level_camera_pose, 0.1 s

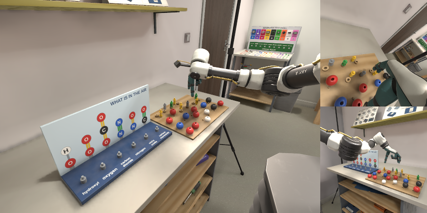R 168 359 876, 0 100 0, 7 0 100, 96, tips 15 -10 124, 24 102 125, 6 104 125, -10 40 66, -21 39 60. Base. Camera 520, -1 46 89, 100 2 0
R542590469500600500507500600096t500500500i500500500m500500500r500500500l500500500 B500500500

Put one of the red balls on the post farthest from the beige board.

R543593468500600500513500599075t500513501i500487500m500488500l501500500
